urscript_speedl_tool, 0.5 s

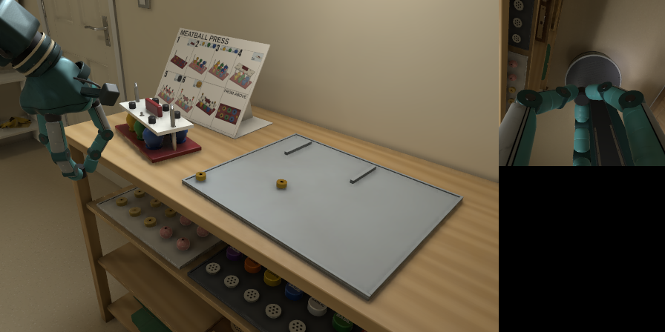R -249 276 501, 6 100 -2, -81 3 -59, 13, tips 0 -14 151, 12 7 152, -14 8 151. Base. Camera 468, 2 47 88, 100 -3 0

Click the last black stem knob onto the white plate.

speedl(in_tool([-0.124, -0.080, 0.010, 0.02, -0.01, -0.32]), a=5)
rq_move(225)
set_thumb([0.000, 0.000, 0.000])
set_index([0.000, 0.000, 0.000])
set_middle([0.000, 0.000, 0.000])
set_base([0.000, 0.000, 0.000])
